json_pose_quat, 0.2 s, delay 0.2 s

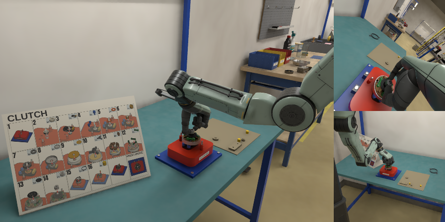R 588 180 118, 0 0 -100, 32 -95 0, 10, tips 22 35 129, 24 74 131, 8 54 76, -13 50 68. Base. Camera -148 694 587, 81 -44 -39, -46 -89 3
{"arm": {"position": [0.588, 0.180, 0.118], "rotation": [0.001, 0.987, 0.161, -0.001], "gripper": 0.010, "thumb": [0.022, 0.035, 0.129], "index": [0.024, 0.074, 0.131], "middle": [0.008, 0.054, 0.076], "ring": [-0.013, 0.050, 0.068]}, "base": [0.000, 0.000, 0.000]}

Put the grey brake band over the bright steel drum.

{"arm": {"rotation": [0.000, 0.987, 0.161, 0.000], "gripper": 0.014, "thumb": [0.022, 0.032, 0.128], "index": [0.023, 0.079, 0.130], "middle": [0.008, 0.052, 0.088], "ring": [-0.013, 0.049, 0.078]}}
